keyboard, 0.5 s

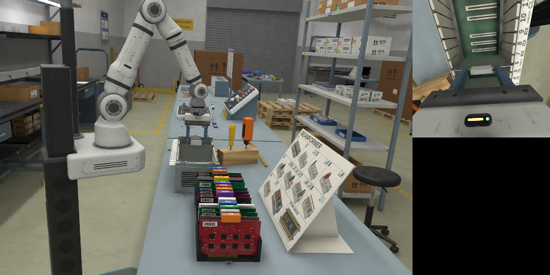R -25 409 1485, 0 100 -2, -100 0 -5, 64. Base. Camera 549, 1 26 97, 100 -5 0

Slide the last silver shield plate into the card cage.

> d10 r54 s64
